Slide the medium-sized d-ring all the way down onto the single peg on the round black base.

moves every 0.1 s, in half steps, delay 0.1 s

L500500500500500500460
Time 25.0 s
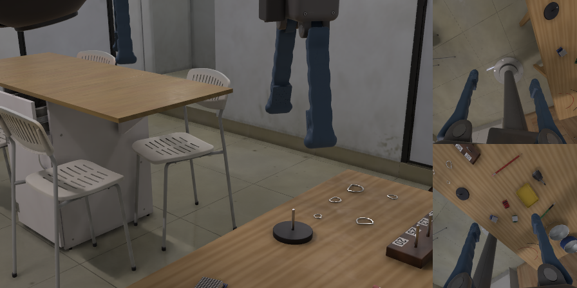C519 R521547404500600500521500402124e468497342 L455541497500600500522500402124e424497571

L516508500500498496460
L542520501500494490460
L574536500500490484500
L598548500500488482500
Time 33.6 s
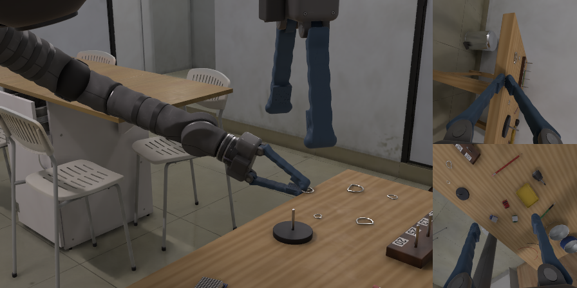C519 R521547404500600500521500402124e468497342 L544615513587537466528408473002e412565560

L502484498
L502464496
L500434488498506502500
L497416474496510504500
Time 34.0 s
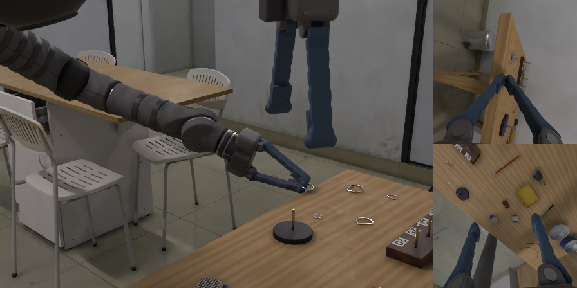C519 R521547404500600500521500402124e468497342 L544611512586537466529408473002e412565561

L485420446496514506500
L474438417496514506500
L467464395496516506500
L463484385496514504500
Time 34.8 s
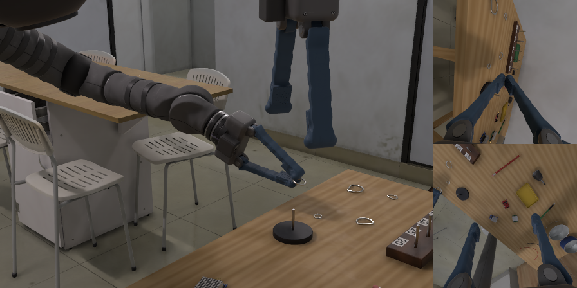C519 R522547404500600500521500402124e468497342 L534597481577540451529408472002e415562561

L470512417496516506500
L479520443496514506500
L491518470
hold
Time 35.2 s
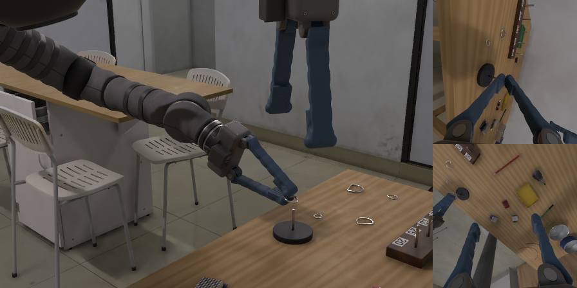C519 R521547404500600500521500402124e468497342 L529600467571541443530409473002e418563557

L498502496500502500500
hold
L500500502
hold
hold
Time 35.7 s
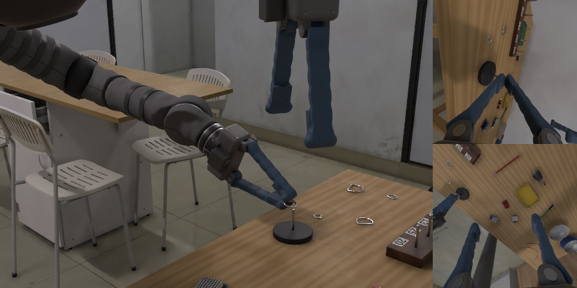C519 R522547404500600500521500402124e468497342 L529600466570541442530409472002e419563556

L502500502490498494500
L504500502482496490500
L502504502482498490500
L502506502
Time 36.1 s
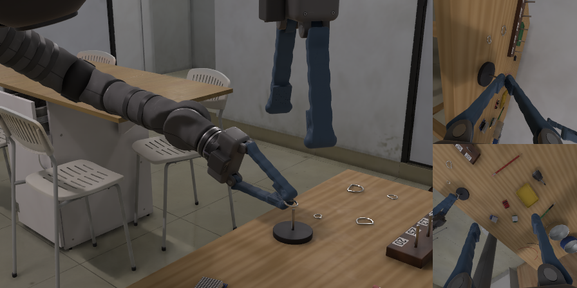C519 R521547404500600500521500402124e468497342 L529600467572535440527406478002e417564556

L502510502
L500516500
L498518498
L498522500502500500500
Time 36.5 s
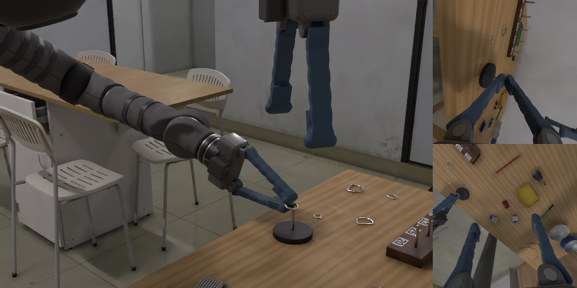C519 R521547404500600500521500402124e468497342 L530602467573532439525405481002e416566556

L500524502506500502500
L500524502508500504500
L500522500510500506500
L500520500510500508500
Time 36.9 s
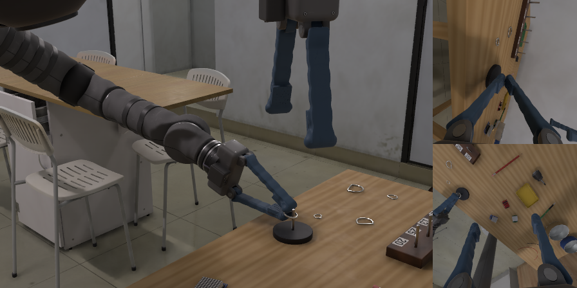C519 R522547404500600500521500402124e468497342 L529607467572535441527406477002e417566555

L500512500508502506500
hold
hold
hold
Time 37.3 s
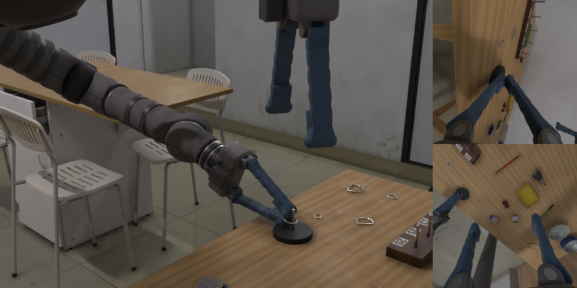C519 R522547404500600500521500402124e468497342 L529608467571539441529408474002e418565555

L500500500500500500510
L500500500500500500507
hold
hold
L498504504
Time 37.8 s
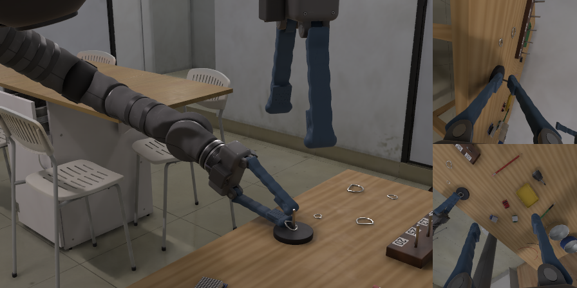C519 R521547404500600500521500402124e468497342 L530608467571539441529408474015e418565555

L488496516
L479482530500500500540
L473448537500500500540
L475416535500500500540
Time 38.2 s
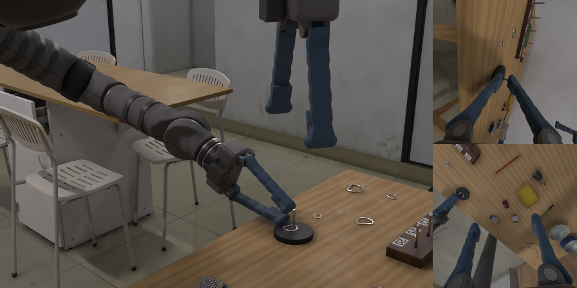C519 R522547404500600500521500402124e468497342 L528607470571539441530408474013e416564557

L479394530500500500540
L481390526500500500540e491446548
L486404520500500500540
L488426516500500500540
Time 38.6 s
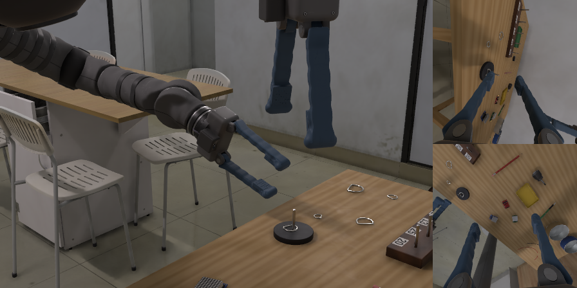C519 R521547404500600500521500402124e468497342 L524591475571539442530408474055e413558566

L494456508500502500540
L498480504500502500529
hold
hold
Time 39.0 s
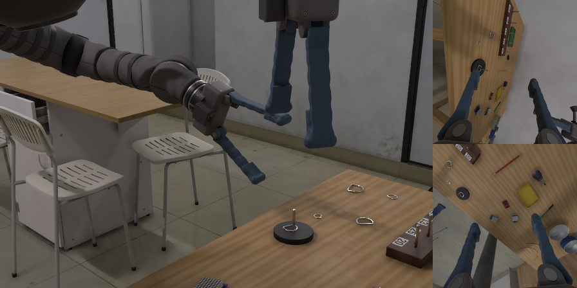C519 R521547404500600500521500402124e468497342 L522581477571540442530408474124e413552570

hold
L500500500
hold
hold
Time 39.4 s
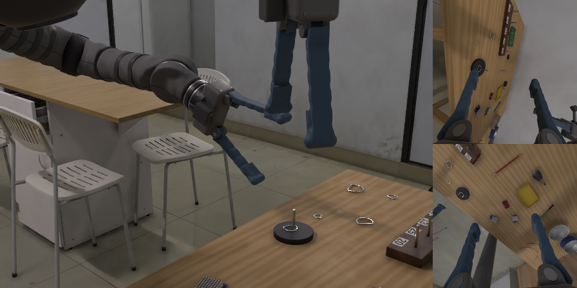C519 R522547404500600500521500402124e468497342 L522581477571540441530408474124e413552570

hold
hold
hold
hold
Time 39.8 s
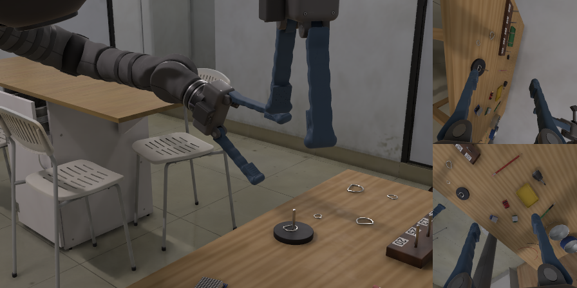C519 R522547404500600500521500402124e468497342 L522581477571540441530408474124e413552570

done
